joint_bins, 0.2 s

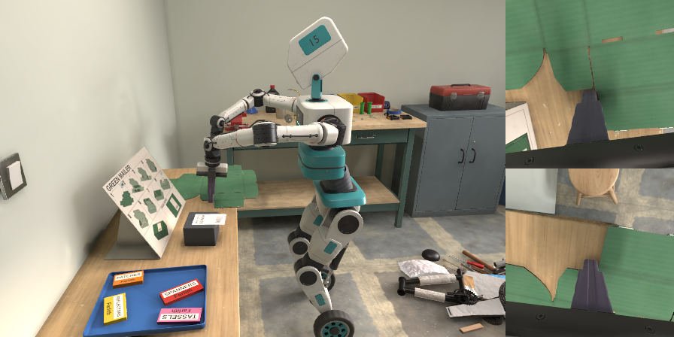R joints 100 33 -114 81 -83 68 -45, 566 -206 15, 12 1 -99, -99 -3 -12, 0. L joints 100 29 -115 82 97 -68 -38, 558 171 13, 11 0 -99, -99 -2 -11, 0. Torso joints 333. Base. Camera 399 1593 698, -2 -93 -36, -100 3 -3

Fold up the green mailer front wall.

128 128 128 128 129 129 128 0 128 128 128 128 129 127 127 0 128 128 128 128
